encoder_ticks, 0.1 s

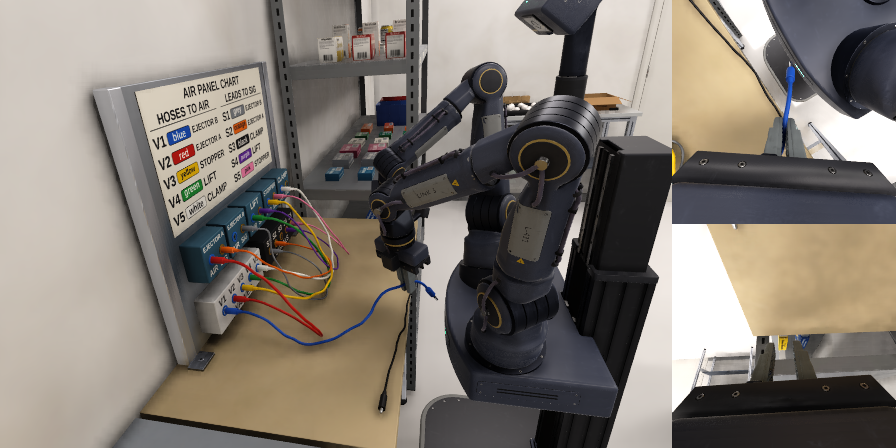R joints -53 11 -36 123 -52 74 127, 343 -286 956, 6 -61 -79, 100 9 0, 23. L joints -59 2 -35 126 -6 64 81, 265 117 938, -13 -16 -98, -79 61 0, 5. Torso joints 430. Base. Camera 212 873 1441, 24 -88 -42, -97 -23 -7
1443,2178,1634,3442,1462,2894,3496,23,1382,2066,1653,3484,1974,2773,2969,5,430,0,0,2048

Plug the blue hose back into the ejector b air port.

1443,2178,1634,3442,1462,2893,3496,23,1381,2117,1658,3439,2004,2756,3046,0,430,0,0,2048
